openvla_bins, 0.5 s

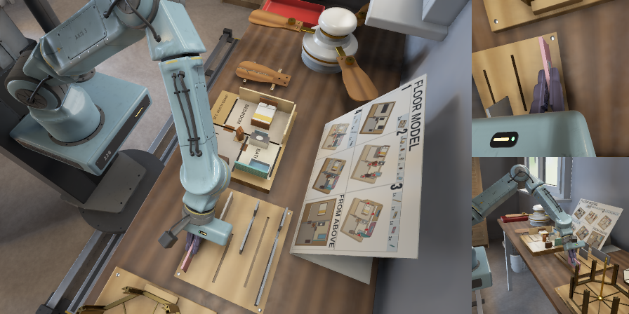R -101 204 611, -21 88 42, -93 -32 19, 4. Base. Camera 688, 0 -50 -87

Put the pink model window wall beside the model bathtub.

128 110 97 128 128 128 0 128 128 128
